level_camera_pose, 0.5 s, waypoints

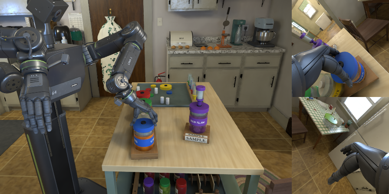R -258 262 484, 0 100 0, 33 0 -95, 81, tips 13 -10 103, 18 89 104, 3 90 105, -11 90 102, -24 88 86. L -21 452 773, 0 100 -1, -100 0 -2, 81, tips 13 10 102, 19 -89 104, 3 -88 105, -10 -84 102, -23 -83 88. Base. Camera 1447, -1 39 92, 100 2 0
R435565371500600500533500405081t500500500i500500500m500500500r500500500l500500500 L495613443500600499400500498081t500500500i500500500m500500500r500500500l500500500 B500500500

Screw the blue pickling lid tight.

R436566371500600500533500405081 L494614443500600499408500539069t499468504i498517504m501510501r500504501
